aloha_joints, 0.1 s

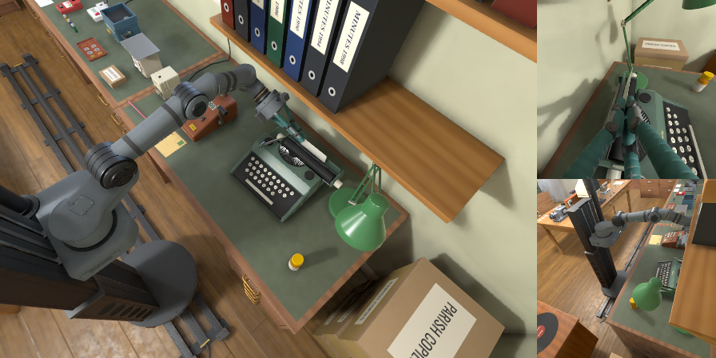R joints -21 16 74 37 -89 85 -142, 783 -155 207, 21 -84 -49, -64 -50 59, 5. Torso joints 761. Base. Camera 242 -512 1057, 34 32 -88, 75 -66 5
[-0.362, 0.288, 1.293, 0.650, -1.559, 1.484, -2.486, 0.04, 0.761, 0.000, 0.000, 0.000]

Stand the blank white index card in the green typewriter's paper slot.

[-0.308, 0.229, 1.328, 0.572, -1.512, 1.492, -2.535, 0.00, 0.761, 0.000, 0.000, 0.000]
